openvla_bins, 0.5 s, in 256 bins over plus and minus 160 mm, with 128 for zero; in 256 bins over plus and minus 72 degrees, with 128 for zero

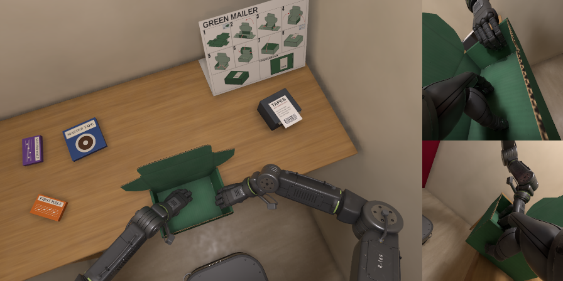R 58 217 929, -18 39 90, -92 24 -30, 18, tips 13 30 102, 17 60 105, 4 61 105, -10 60 102, -24 60 92. L -103 234 951, 1 33 94, -70 68 -23, 62, tips 12 0 105, 16 -74 105, 3 -76 105, -11 -79 102, -23 -80 90. Base. Camera 1788, 0 -34 -94

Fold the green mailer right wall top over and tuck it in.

128 128 128 128 128 128 5 128 132 127 128 126 127 128 126 127 128 126 128 128 128 128 128 128 128 128 128 128 207 128 128 128 128 128 128 128 128 128 128 128 128 128 128 128 128 128 128
